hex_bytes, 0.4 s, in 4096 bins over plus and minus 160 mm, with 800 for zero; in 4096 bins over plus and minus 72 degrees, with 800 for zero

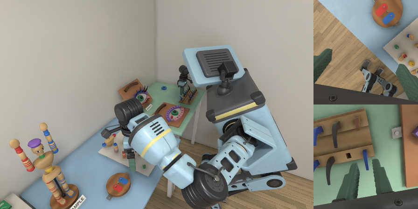R 219 659 1261, -1 100 0, -45 0 -89, 24. L -94 495 429, -1 100 0, -9 0 100, 110. Base. Camera 1492, 0 53 85, 100 1 0

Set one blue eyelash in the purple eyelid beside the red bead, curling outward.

8097F1A45800800800C90800800800800800800000800800800
